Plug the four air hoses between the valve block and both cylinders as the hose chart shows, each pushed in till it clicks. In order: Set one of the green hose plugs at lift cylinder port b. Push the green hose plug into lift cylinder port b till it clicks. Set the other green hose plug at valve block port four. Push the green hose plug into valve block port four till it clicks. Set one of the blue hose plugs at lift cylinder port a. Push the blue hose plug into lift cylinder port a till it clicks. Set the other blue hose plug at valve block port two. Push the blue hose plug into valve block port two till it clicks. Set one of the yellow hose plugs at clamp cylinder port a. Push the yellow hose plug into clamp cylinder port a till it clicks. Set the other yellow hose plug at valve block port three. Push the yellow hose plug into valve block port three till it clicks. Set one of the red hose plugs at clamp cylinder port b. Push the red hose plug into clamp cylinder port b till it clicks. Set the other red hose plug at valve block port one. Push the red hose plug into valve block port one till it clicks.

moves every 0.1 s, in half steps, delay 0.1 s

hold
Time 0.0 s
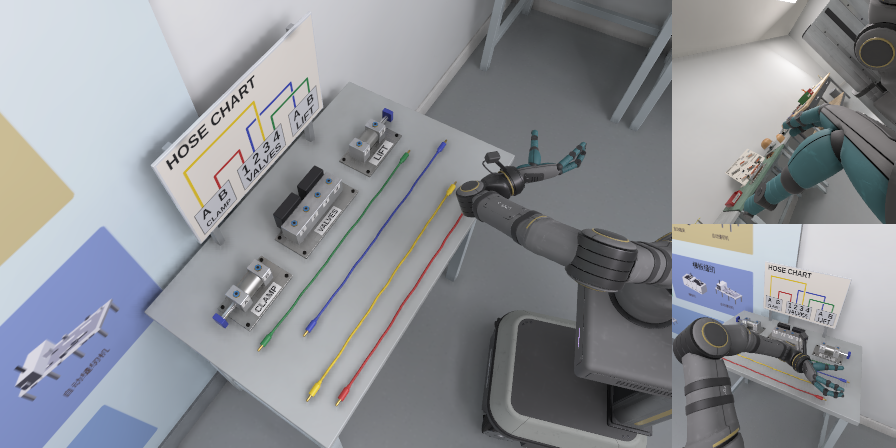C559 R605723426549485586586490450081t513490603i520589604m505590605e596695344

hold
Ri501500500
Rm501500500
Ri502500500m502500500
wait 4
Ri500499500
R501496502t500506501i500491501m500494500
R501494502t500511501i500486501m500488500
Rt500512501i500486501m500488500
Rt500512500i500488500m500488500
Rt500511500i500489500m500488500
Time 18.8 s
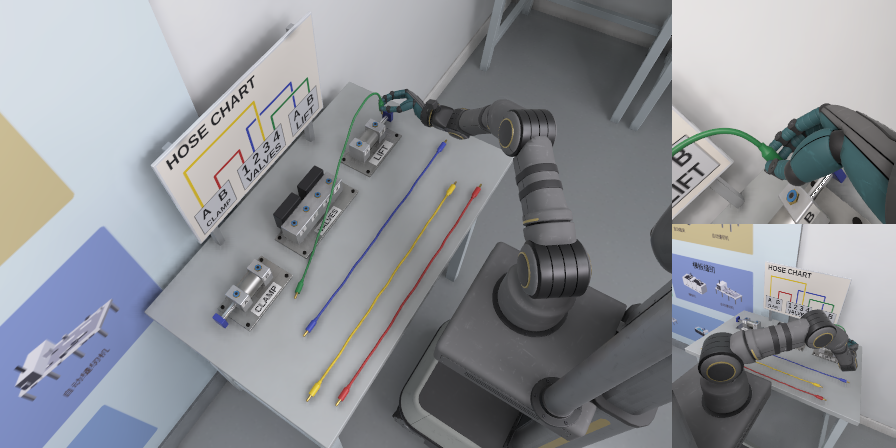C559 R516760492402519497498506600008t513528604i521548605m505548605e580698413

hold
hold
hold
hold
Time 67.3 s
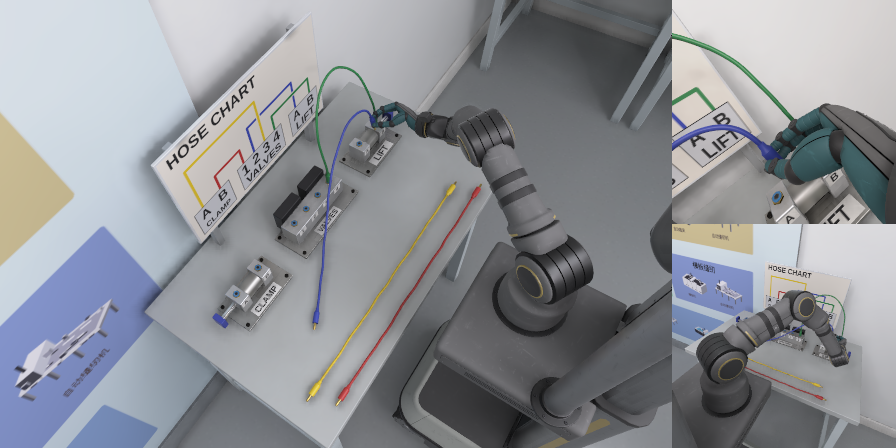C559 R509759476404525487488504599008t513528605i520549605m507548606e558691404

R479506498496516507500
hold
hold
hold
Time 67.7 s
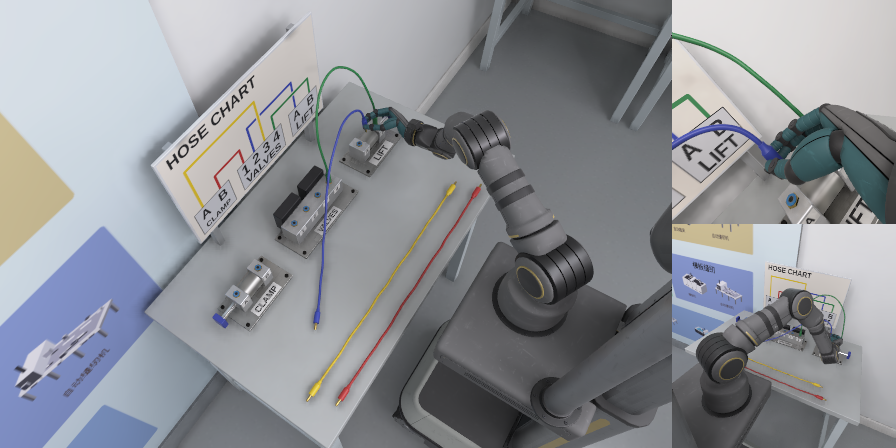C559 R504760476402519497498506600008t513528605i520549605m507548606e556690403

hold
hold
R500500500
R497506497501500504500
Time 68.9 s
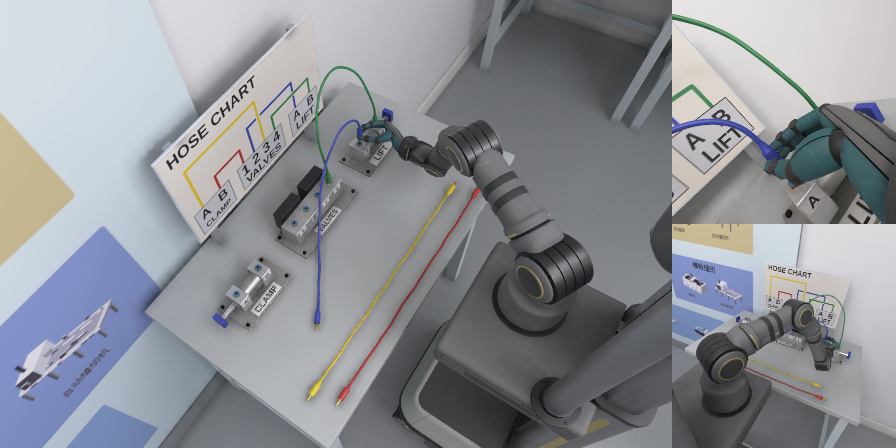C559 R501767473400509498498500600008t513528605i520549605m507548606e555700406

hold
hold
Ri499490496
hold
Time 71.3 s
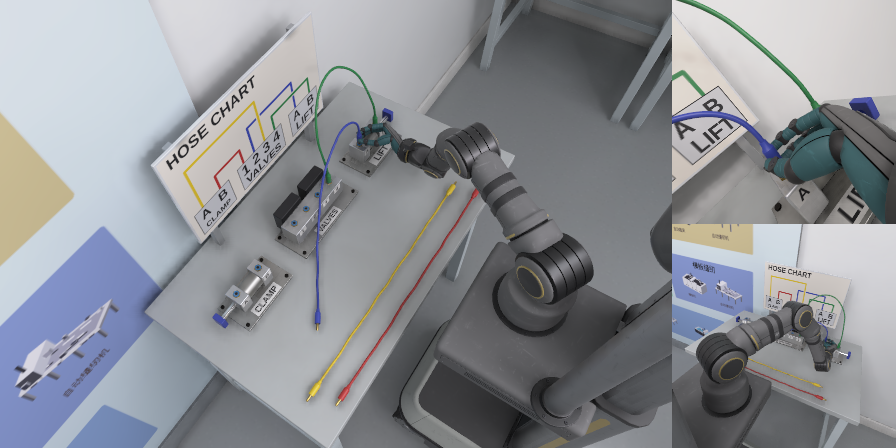C559 R501771474401515498498499600007t514529604i520550606m501548605e554702406

R497510497500500494500
R499510499t500525489i496487495m500487493
R499510499
hold
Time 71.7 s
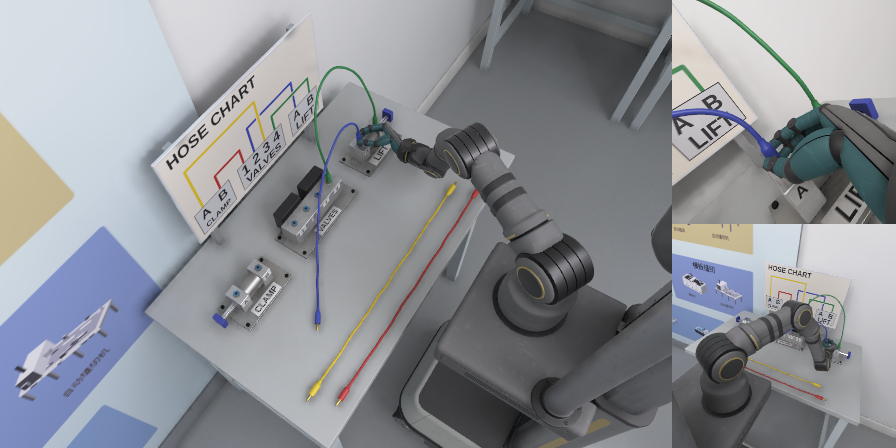C559 R501772474402518499498498600008t516529604i522550606m505548606e553701406

hold
R499500501500500500500
hold
hold
hold
R500500500t498524489
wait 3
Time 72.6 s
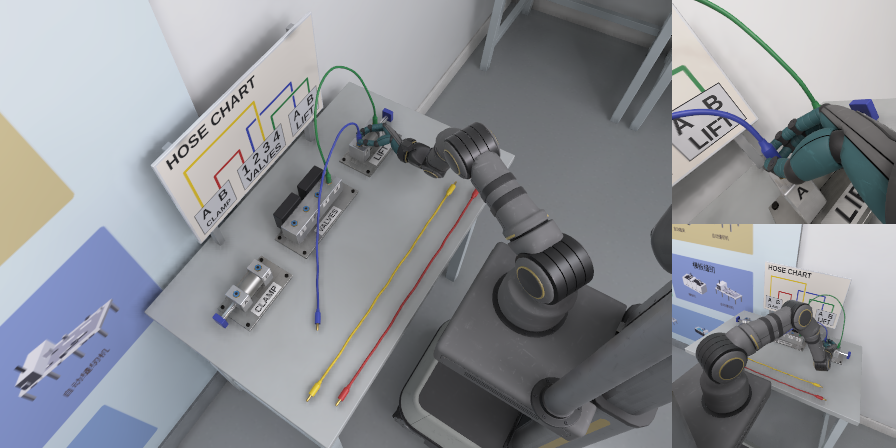C559 R501772474402518499498498600008t515529604i521550606m505548606e553701406

Rt499523490m499488494
Rt499512496i499494498m500494497
Rt500499500i500501500m501500500
Rm500501500
Rt500499500i500502500m499502500
R499500501t499499500i500502500m499502500
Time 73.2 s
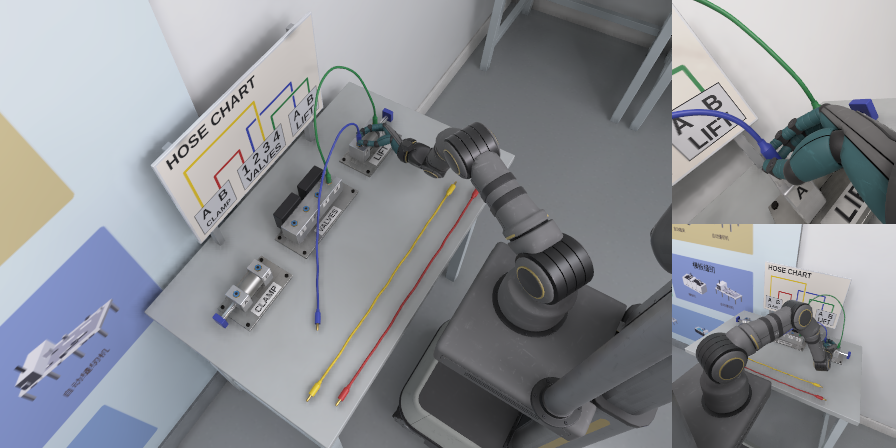C559 R501772474402518499498498600012t515526605i521551606m506550606e553701406

Rt499497500i500503500m500503500
Rt498493500i499507500m500507500
Rt498493499i499506499
Rt498497499i499504499
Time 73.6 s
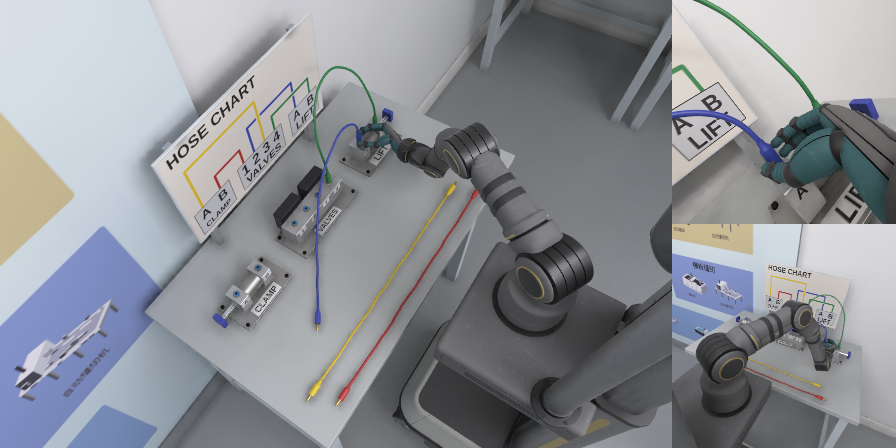C559 R500772474402518499498498600021t514522605i520556606m505555606e553701406

Rt499500500
hold
hold
R499498499500498492500t500501500i500499500
R497498497500496477500
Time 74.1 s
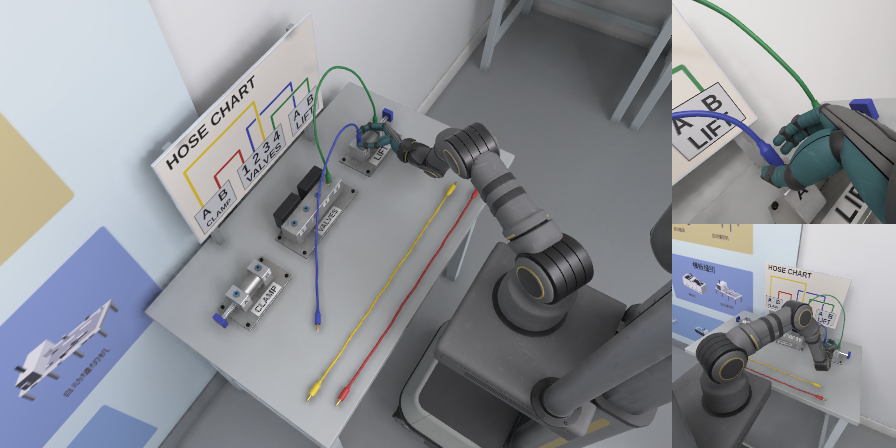C559 R500772474402518499498498600025t513520605i520558605m505558606e553701406

R497494497502494465500
R497490497502494459500
R496486499503492455500
R496484501502492453500
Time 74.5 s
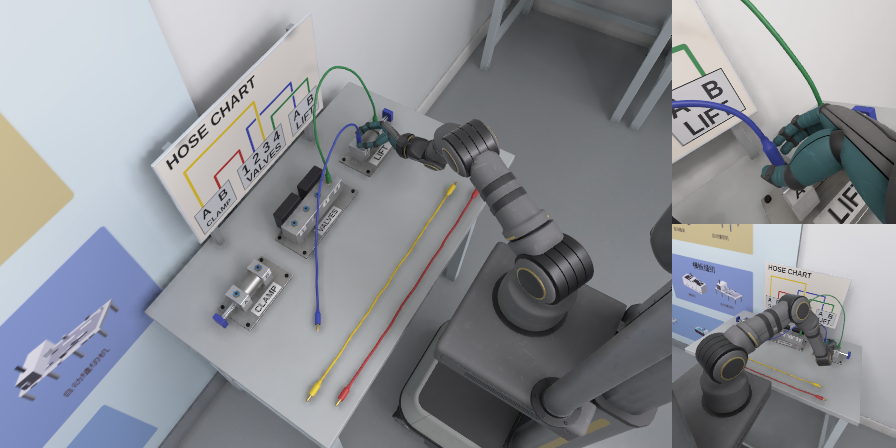C559 R500772473407536496495498600024t513521605i520557605m505558606e552696403

R496482501502492453500
R496482501503494455500
R494482500503494455500
R494482500505492453500
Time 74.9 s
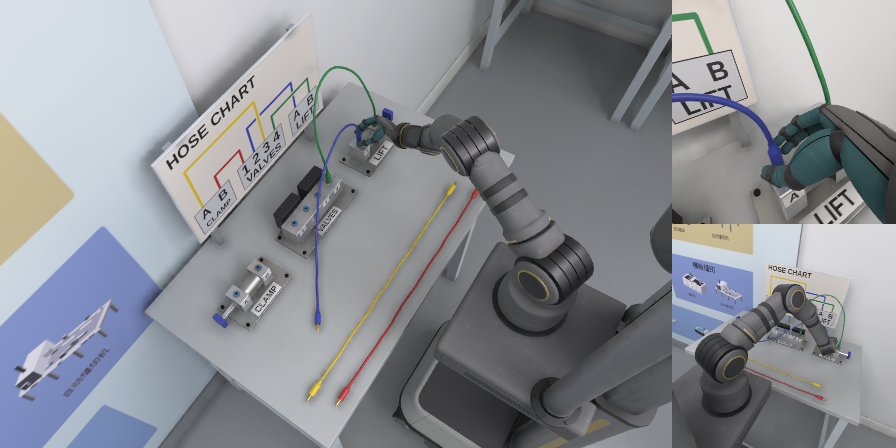C559 R500770473419558493490498599024t513521605i520557605m505558606e550689399

R494482500503492452500
R496484501502492453500
R494484500503494458500
R494484500503494460500
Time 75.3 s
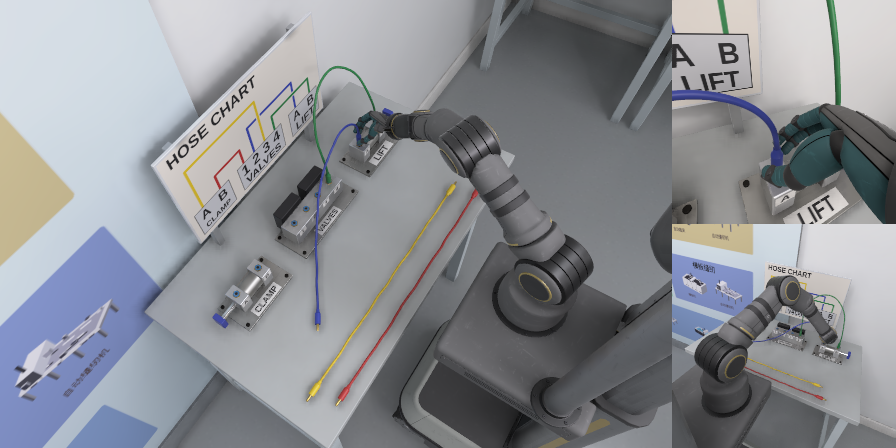C559 R499768473437577491485500599024t513521605i520557605m505558606e548683394

R497488500503496469500
R499492501
hold
hold
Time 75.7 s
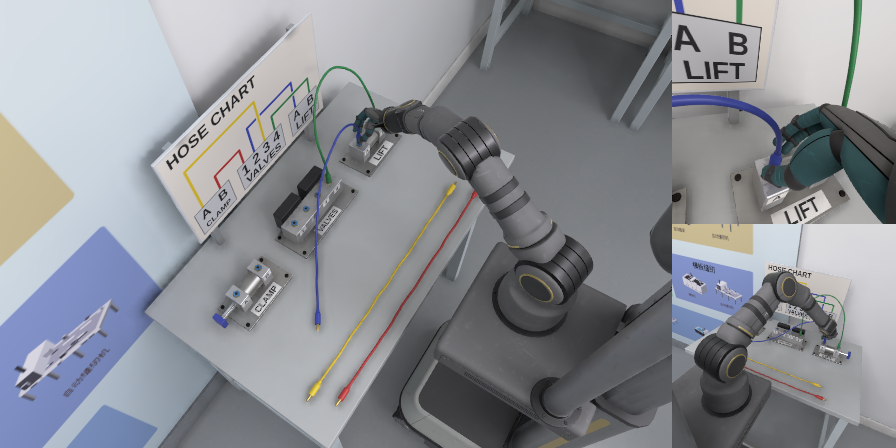C559 R499767473451587491483500598024t513521605i520557605m505558606e547681391

hold
R500498500t500501500m500498499
R500494500
R501492501t500507499i500498500m500496499
R501492501t500502500i500499500m500498500
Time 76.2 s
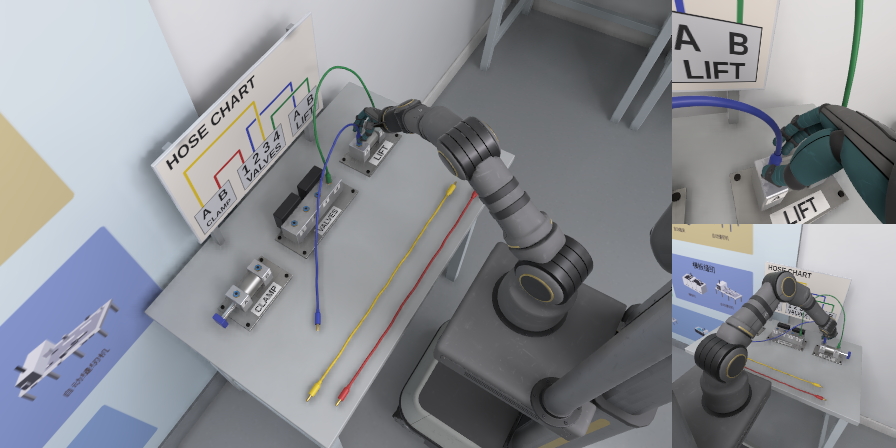C559 R499766473451587491483500598021t513523604i520557605m505556605e547681391

Rt500504500i500496500m500496500
Rt500503500i500496500m500496500
Rt500504500i500496500m500496500
Rt500504500i500496500m500496500
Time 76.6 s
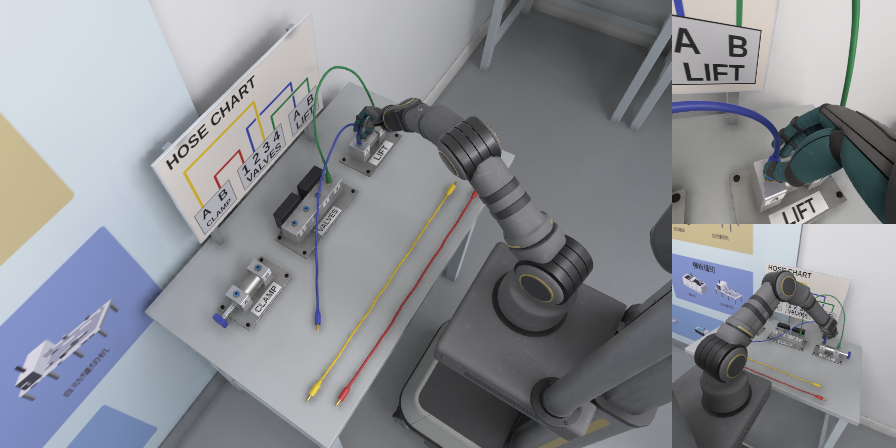C559 R500765473451587491483500598013t513526604i520553605m505552605e547680391

Rt500504500i500496500m500496500
Rt500504500i500496500m500495500
Rt500504500i500496500m500499500
Rt500499500i500495500m500501500
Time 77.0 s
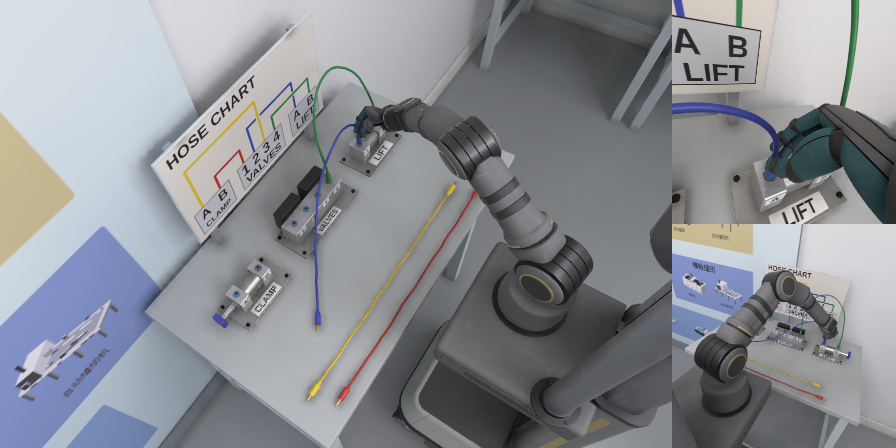C559 R500765473451587491483500599006t513530605i520548605m505548606e547680391

Ri500495500
Ri500495500
Rt500511497i499497498m500495498
Rt501518494i498495497m500492497
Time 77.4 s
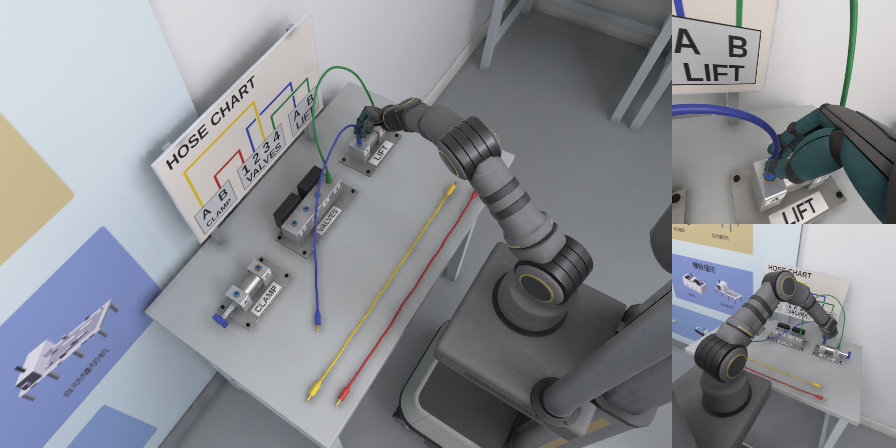C559 R500765473451587491483500599006t513528605i520545606m505549605e547680391

Rt501515495m500494497
R500504500t501515494i499494497m499492496
R500508500t502517493i499492497m499491496
R500514500t502518493m499490496
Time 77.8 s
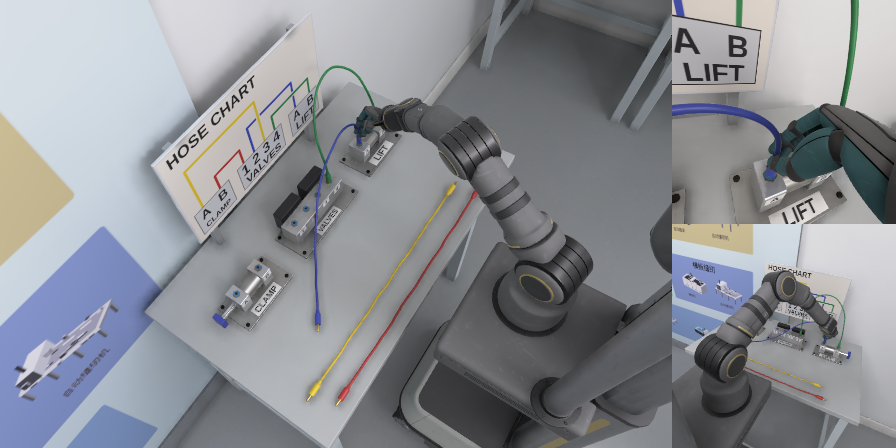C559 R500765473451587491483500598002t513532604i520545605m505549605e547680391

R501518499t502520491i498491496m499488494
R500522497t503522490i497490496m499487494
R500526497t503524488i497490495m499486493
R500528497
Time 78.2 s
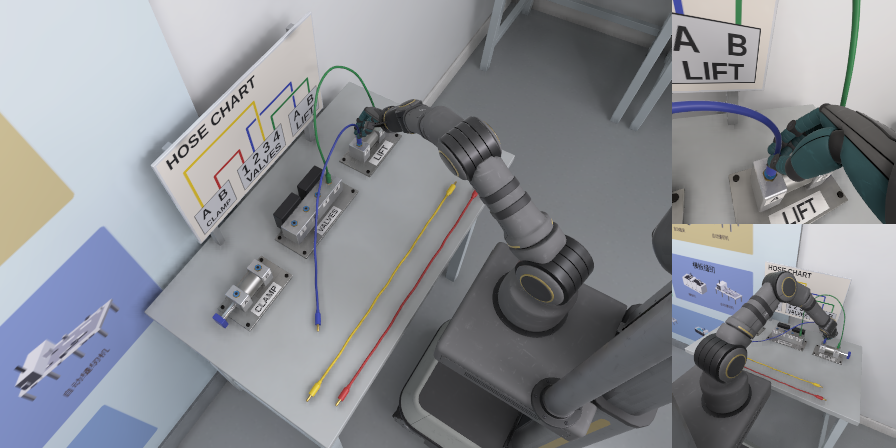C559 R500766473450586492483500599001t514534604i520544605m505550606e547681392

R499530499i497490495
R499530499
R499532499
hold
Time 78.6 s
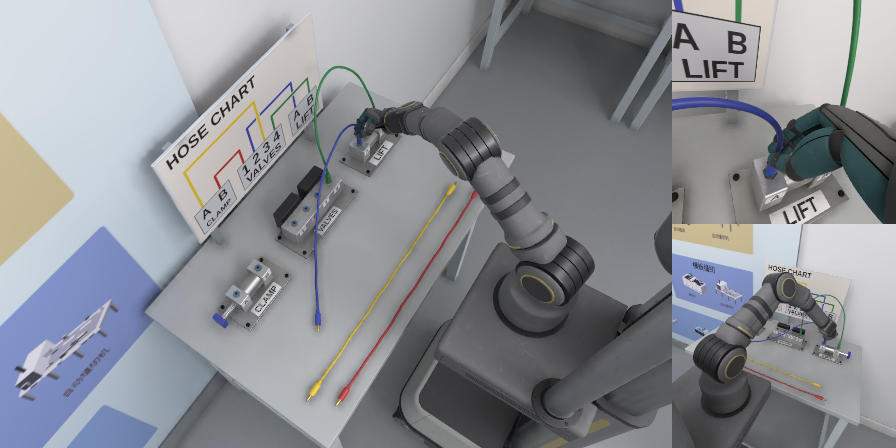C559 R500767473450586492483499599000t515535603i521545605m505551606e547682392

hold
hold
hold
R497514500
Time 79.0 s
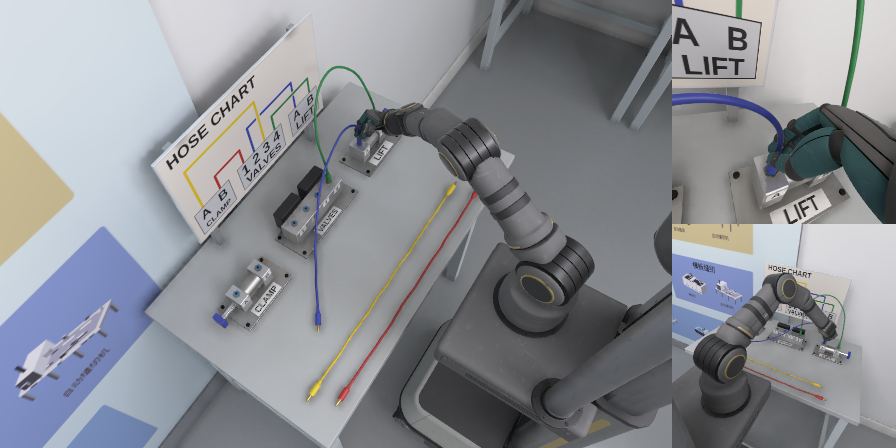C559 R500768473450586492483499599000t515535603i521545605m505551606e547682392

R497508500t500520490e493504496
R497502500t500519491i497490496m500486493
R497498500
R499498501t500511495i498495498m500491496
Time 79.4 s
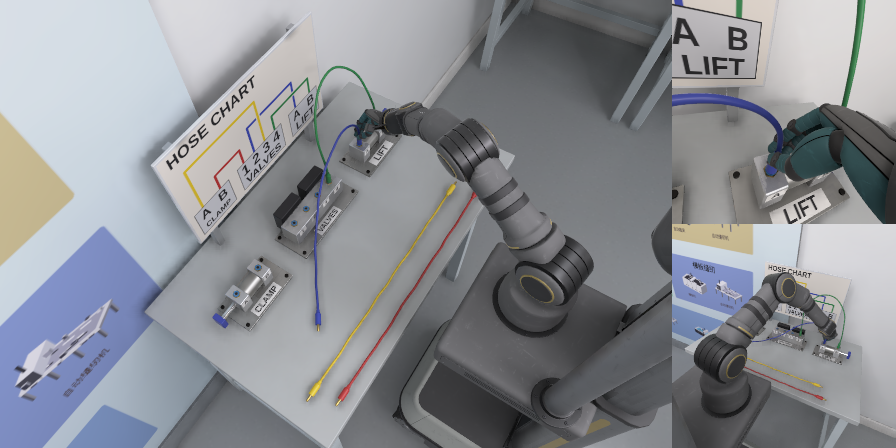C559 R500768473451587492483500599001t515535603i521546605m505551606e546682391

R497498500t498497500i499505500m500500498
Rt498487501i500512500m500507499
Rt498485501i501513500m500508499
Rt498486501i500510500m500508500
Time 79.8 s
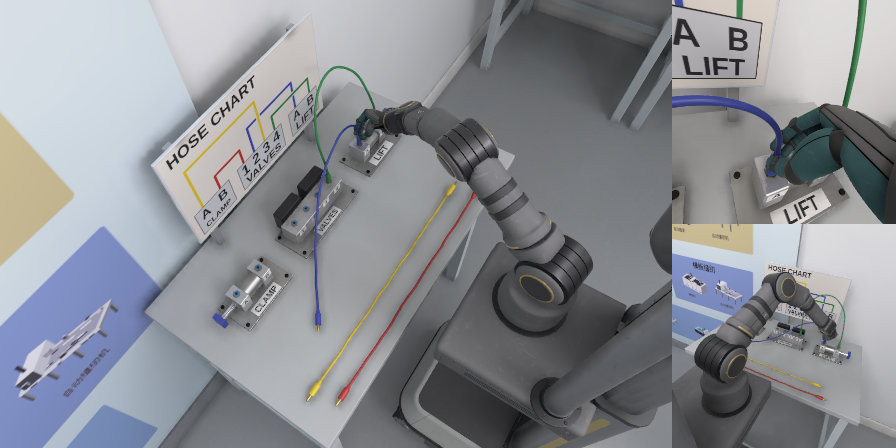C559 R500768473451587491483500599017t513525604i521555605m505556605e546682391

Rt499494501i499504501m500503501
Rt500499500
hold
Ri500499500
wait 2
R524490493503496500500
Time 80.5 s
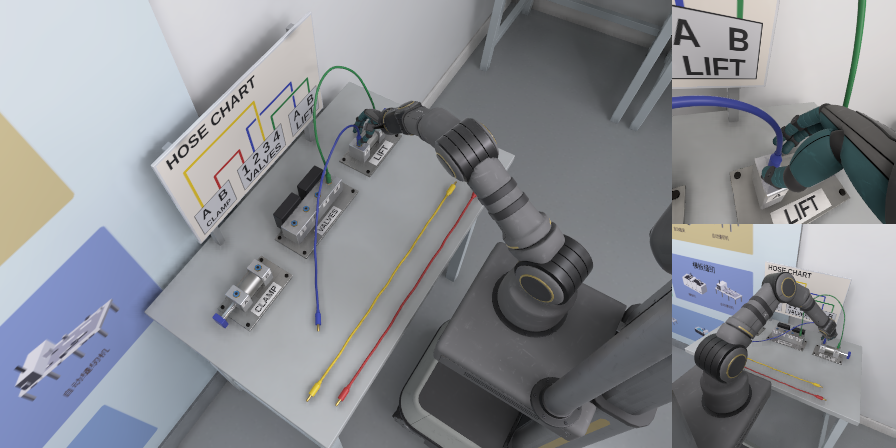C559 R500768473451587491483500598026t513520604i520559606m505559606e546682391

R547482485507492501500
R560476461513484504500
R556474437517478506500
R538476413524470507500
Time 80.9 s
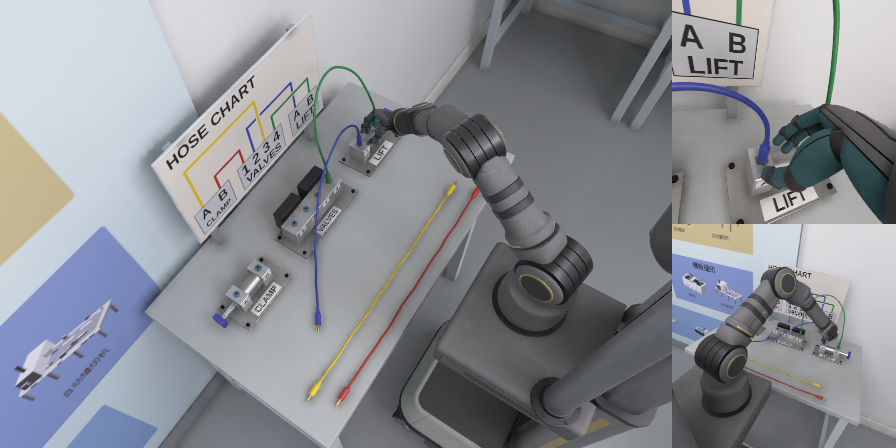C559 R507764468450586492476495597026t513520604i520558606m505559606e550676389

R519480397527466507500
R504486387528462509500e503462455
R495488384528462509500e500468458
R487490381528462506500
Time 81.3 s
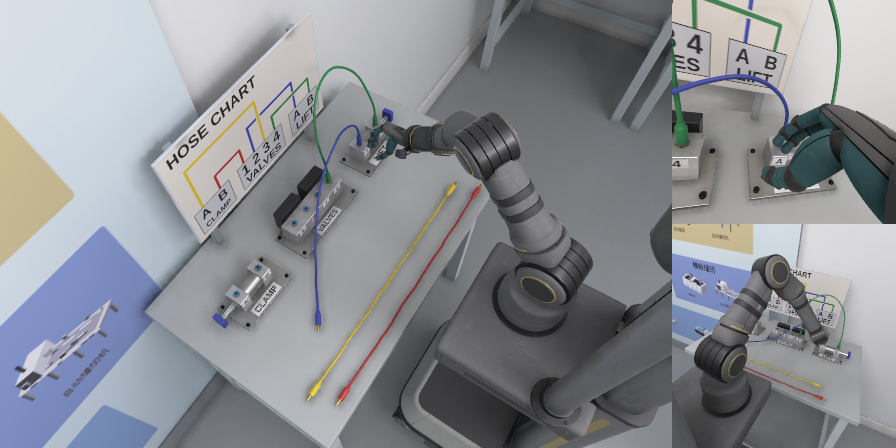C559 R510762453448585495460481590026t513520604i520558606m505559606e551670383

R480492380527460505500
R469494379525460500500
R457498379524458496500
R446500379523458492500
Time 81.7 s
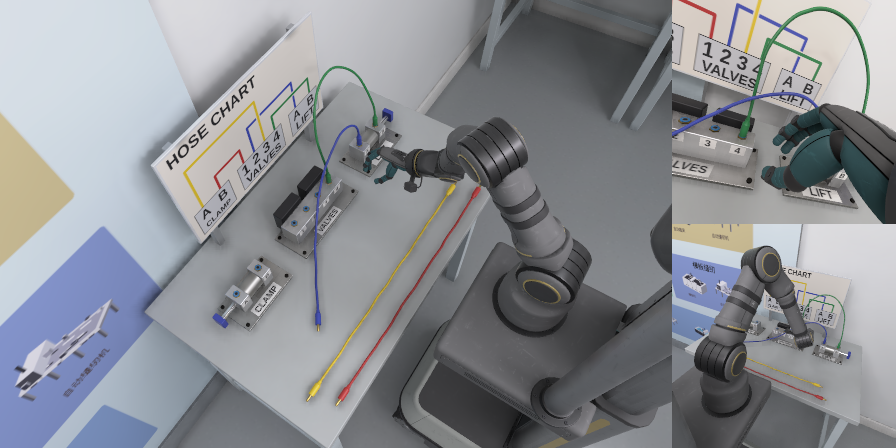C559 R506760434447585497443467575026t513520604i520558606m505559606e552665377

R436504381523458489500
R432506382521460487500
R428508383521460485500e488490448
R428508383520460483500
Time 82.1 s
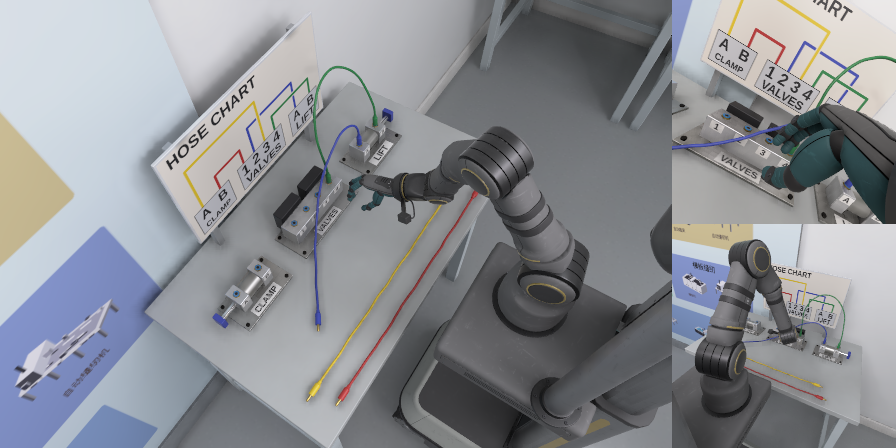C559 R495761412454589497424462553026t513520604i520558606m505559606e551662367

R428510383519460482500
R429514382516460479500
R430518381514462478500
R436526381509462475500
